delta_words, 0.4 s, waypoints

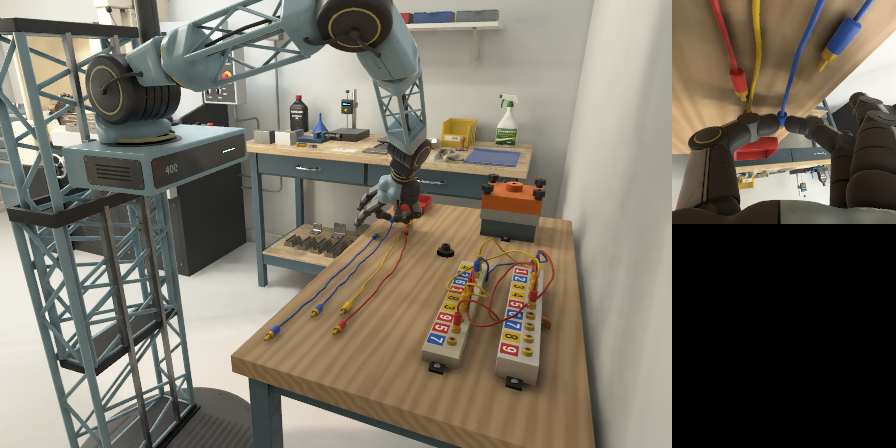R 162 443 1243, -6 85 52, -98 -14 12, 5, tips 0 -18 158, 30 94 177, 0 11 160, -30 94 176. Base. Camera 1350, 0 35 94, 100 0 0

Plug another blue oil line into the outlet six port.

R up 20 tipaway 0 close 5t500509495i500498501m500485492r500497501 B500500500
